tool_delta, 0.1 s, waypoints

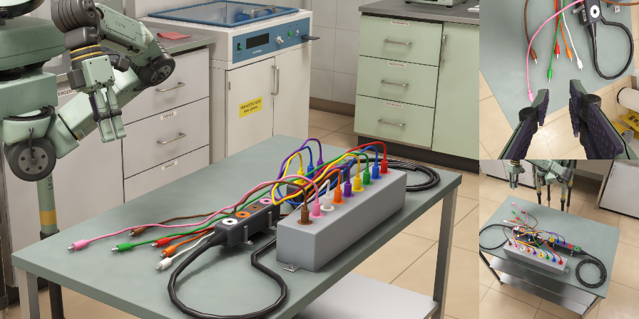R -257 487 1527, 28 93 -24, 56 -36 -75, 26. Base. Camera 1576, 0 33 94, 100 -1 0

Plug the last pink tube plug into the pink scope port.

R475494511508493497500 B500500500
